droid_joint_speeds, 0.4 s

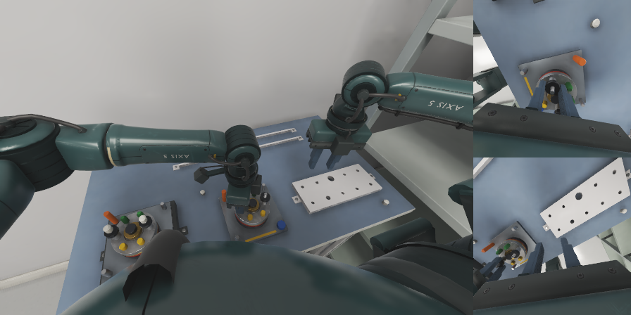R joints 90 83 -91 130 -90 90 -112, 326 -325 170, 0 1 -100, -36 -93 0, 35. L joints 85 -4 -101 94 -96 79 -18, 327 -111 86, -1 -1 -100, 89 -46 0, 26. Torso joints 464. Base. Camera 104 -26 530, 64 -21 -74, -32 -95 0

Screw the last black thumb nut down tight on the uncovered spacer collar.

[0.00, 0.00, 0.00, 0.00, 0.00, 0.00, 0.00, 0.69, 0.05, -0.01, -0.05, 0.00, 0.04, -0.05, -1.94, 1.00, 0.000, 0.000, 0.000, 0.000]
